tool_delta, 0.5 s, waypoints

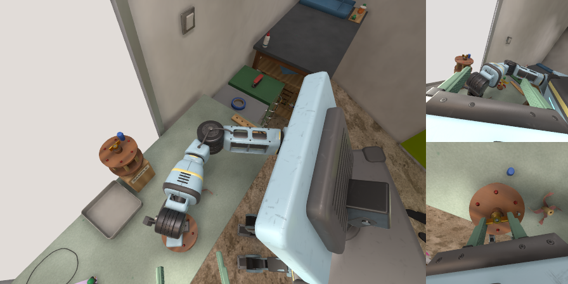R -88 791 84, -1 100 2, -6 -2 100, 45. L -21 460 -16, -21 12 97, 97 -10 22, 110. Base. Camera 1757, 4 86 51, 100 -5 0

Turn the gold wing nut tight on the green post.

R499500500500500591490 L500500500500500500500 B500500500
